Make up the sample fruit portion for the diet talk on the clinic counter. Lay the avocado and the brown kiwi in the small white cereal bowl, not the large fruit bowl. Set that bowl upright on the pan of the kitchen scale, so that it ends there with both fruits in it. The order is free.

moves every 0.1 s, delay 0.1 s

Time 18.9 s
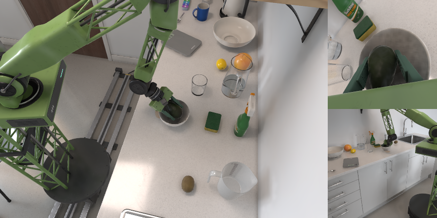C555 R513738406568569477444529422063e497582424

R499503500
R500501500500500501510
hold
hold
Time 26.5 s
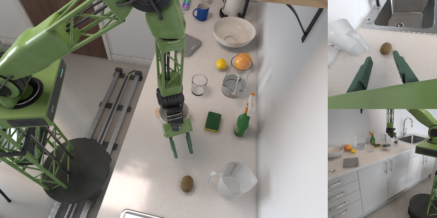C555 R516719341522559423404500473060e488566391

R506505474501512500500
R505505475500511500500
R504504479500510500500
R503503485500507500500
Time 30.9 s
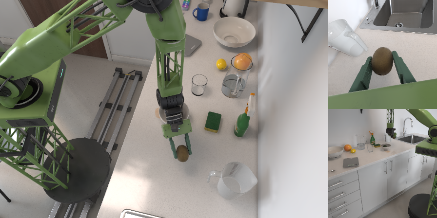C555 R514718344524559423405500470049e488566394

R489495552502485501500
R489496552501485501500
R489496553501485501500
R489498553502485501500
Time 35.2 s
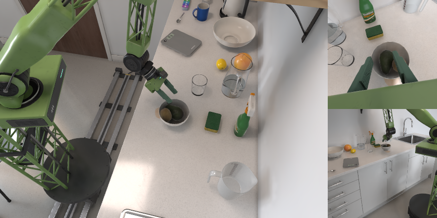C555 R509714414566567466462491408052e477556437

R523512528492487501500
R518515523493491500500
R512514517495494500497
R507508509
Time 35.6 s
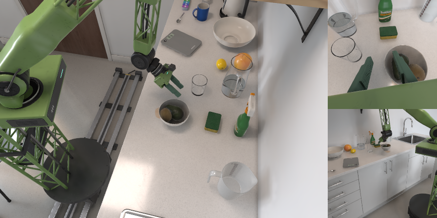C555 R517719425570564469477480405052e479562446

R502502502
hold
hold
hold
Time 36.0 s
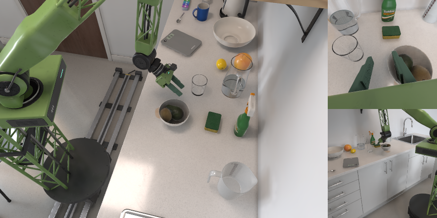C555 R519720427571564470479479405049e480564448

hold
hold
R500507498500499500482
R499514496500499500477
R498523494
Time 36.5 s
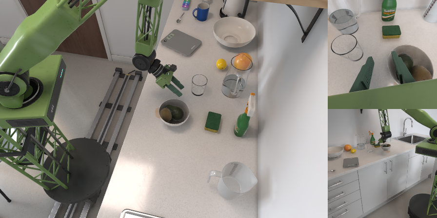C555 R518722426571564471480479404042e481565447

R497527493
R497528492
R497526492
R497519495
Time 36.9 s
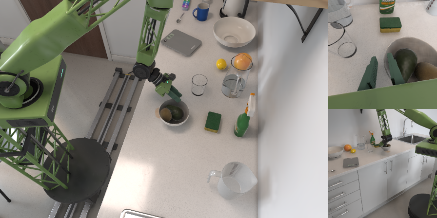C555 R517734423571564471480479404026e489577447

R498512497
R499505498
hold
hold
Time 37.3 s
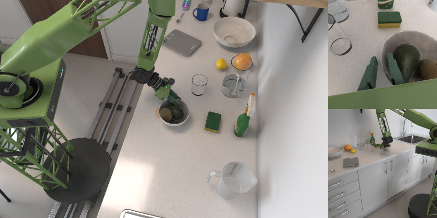C555 R517738421571564471480479404026e493584446

R500500500500500500474
hold
hold
hold
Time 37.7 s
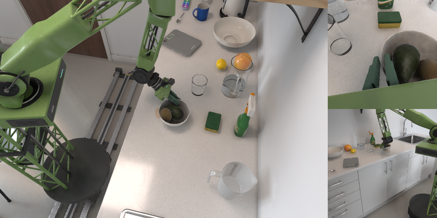C555 R517738421571564471480479404012e493584446

hold
hold
hold
hold
hold
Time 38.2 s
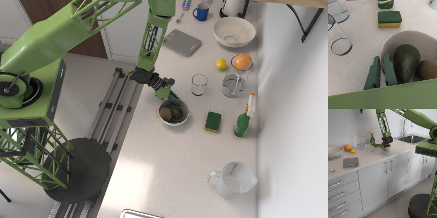C555 R517738422571564471479480404011e494584446

hold
R499498499
hold
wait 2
R500490500
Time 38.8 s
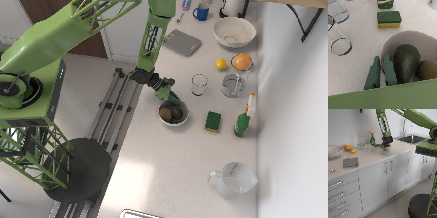C555 R517738421571564471479480404011e494584446

R500480501
R501470502
R505462506498499501500
R514461512498498501500
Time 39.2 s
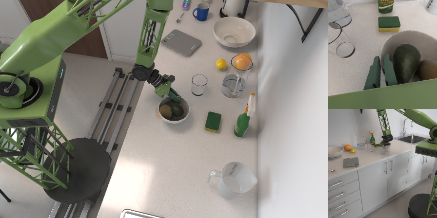C555 R517731422571564471479480404011e489576445

R522464518498496500500
R529469524498494500500
R532471527499493500500
R533471529499493500500
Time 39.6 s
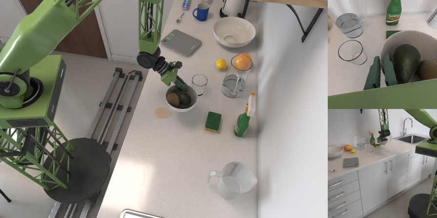C555 R526716429572564475485479403011e478559445

R532474527498493500500
R525479522498494500500
R517484515499496500500
R508491507
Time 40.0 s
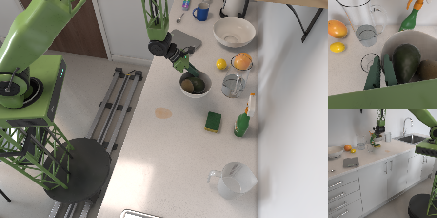C555 R539705441574564482495479402011e471551445

R502496502
hold
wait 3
R499499499
R499500499498500500500
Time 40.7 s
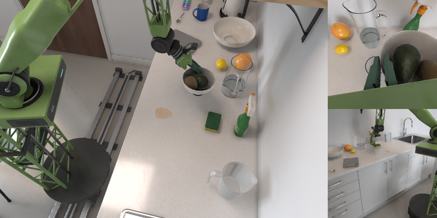C555 R542703443575565483496479402011e469550445

hold
hold
hold
hold
B502507507
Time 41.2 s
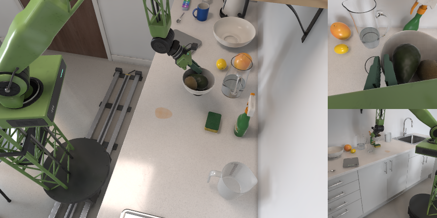C555 R542704443575564483496479402011e470550445

B506519520
B510533534
B514544545
B518551553
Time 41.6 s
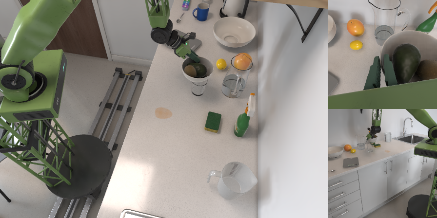C555 R541704468576564489503479402011e469550460

R500499500 B521554557
B523553558
B524548555
B522540547
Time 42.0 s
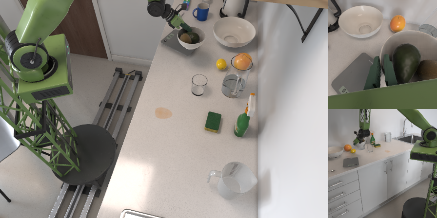C555 R534704528576564501520479404011e464550507

B518530537
B513519525
B505508511
hold
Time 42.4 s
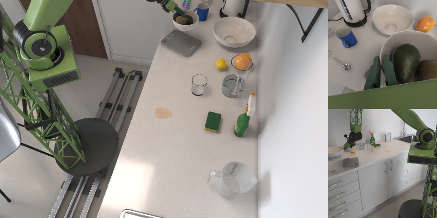C555 R527704560576564509529479407011e458550537

hold
hold
hold
hold
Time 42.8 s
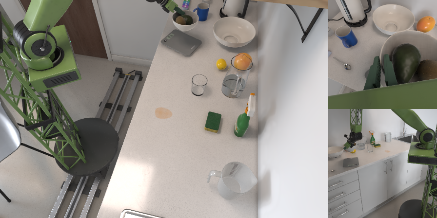C555 R527704559576564509529479407011e458550537

hold
hold
R499509501
R500521502
R500533503
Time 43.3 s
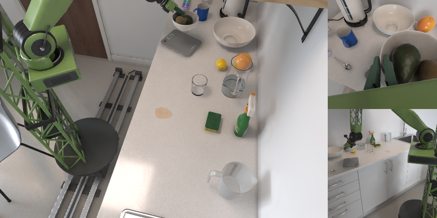C555 R526705559576564509529479407010e459552538

R500537502
R499539502
R499539503
R499532502
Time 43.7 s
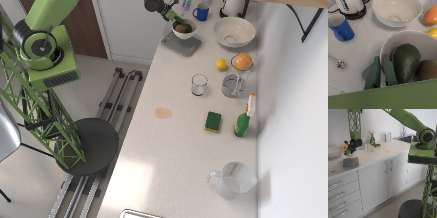C555 R527721561576564509529479407010e467566546

R498524501
R499514500
R499507500
R499502499
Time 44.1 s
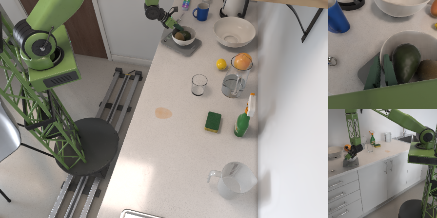C555 R527733562576564509529479407010e472577551

R499501499500500500515
hold
hold
hold
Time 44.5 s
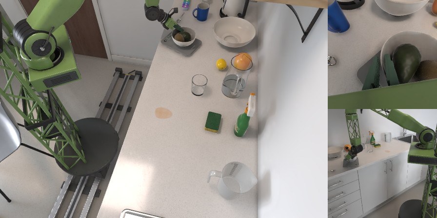C555 R527734561576564510529480407020e472578551

hold
hold
R500491503
R500480506500500500508
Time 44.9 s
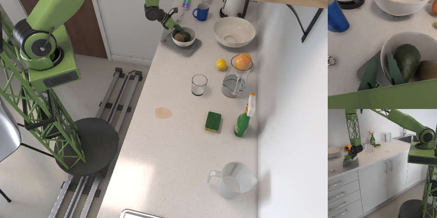C555 R526734561576564509529479407026e472578551

R498469508
R496462508502501499528
R494457506504503498500
R491455503506504498525
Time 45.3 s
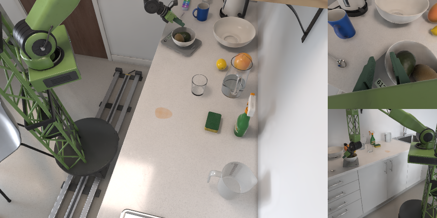C555 R526722565576564510529480406045e465567549

R489456500507505497500
R488458499508506497500
R490467499507505497500
R493476499505504498500
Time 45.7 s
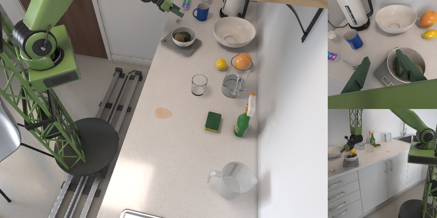C555 R521703565580560510521489403070e454551544

R497488500
hold
hold
hold
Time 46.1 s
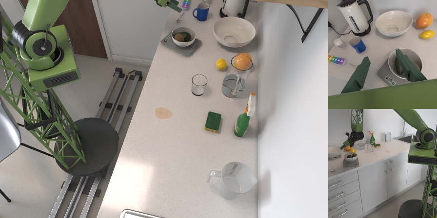C555 R519696565581558510517493402070e450546542

hold
hold
hold
hold
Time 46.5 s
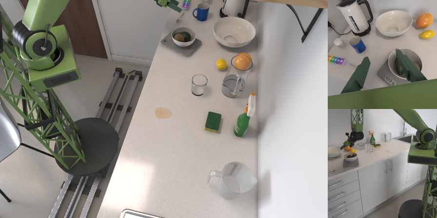C555 R519696565581558510517493402070e450546542

hold
hold
hold
hold
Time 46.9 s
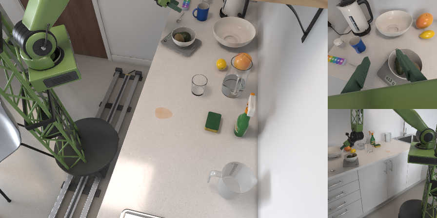C555 R519696565581558510517493402070e450546542

done
